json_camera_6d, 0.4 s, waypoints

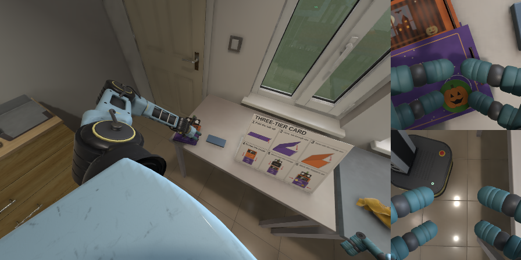R 409 359 367, -54 24 81, 50 -68 53, 34, tips 19 -25 109, 19 25 109, -19 25 110, -19 -25 110. L -12 28 864, 29 25 93, 80 47 -37, 4, tips 19 11 106, 19 -9 105, -19 -19 110, -19 19 109. Base. Head 46 52. Camera 744, 0 -62 -79
{"right": {"position": [0.409, 0.359, 0.367], "rotation": [-0.680, -0.690, -0.248, 0.499, -0.683, 0.533], "gripper": 0.034, "thumb": [0.019, -0.025, 0.109], "index": [0.019, 0.025, 0.109], "middle": [-0.019, 0.025, 0.110], "ring": [-0.019, -0.025, 0.110]}, "left": {"position": [-0.012, 0.028, 0.864], "rotation": [0.526, -0.848, 0.063, 0.801, 0.469, -0.372], "gripper": 0.004, "thumb": [0.019, 0.011, 0.106], "index": [0.019, -0.009, 0.105], "middle": [-0.019, -0.019, 0.110], "ring": [-0.019, 0.019, 0.109]}, "base": [0.000, 0.000, 0.000], "head": [0.805, 0.906]}

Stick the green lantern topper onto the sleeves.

{"right": {"position": [0.409, 0.359, 0.367], "rotation": [-0.679, -0.691, -0.248, 0.499, -0.683, 0.534], "gripper": 0.033, "thumb": [0.019, -0.025, 0.109], "index": [0.019, 0.025, 0.109], "middle": [-0.019, 0.025, 0.110], "ring": [-0.019, -0.025, 0.109]}, "left": {"position": [-0.011, 0.047, 0.885], "rotation": [0.526, -0.848, 0.062, 0.801, 0.469, -0.372], "gripper": 0.004, "thumb": [0.019, 0.011, 0.106], "index": [0.019, -0.009, 0.104], "middle": [-0.019, -0.008, 0.104], "ring": [-0.019, 0.009, 0.103]}, "base": [0.000, 0.000, 0.000], "head": [0.804, 0.906]}
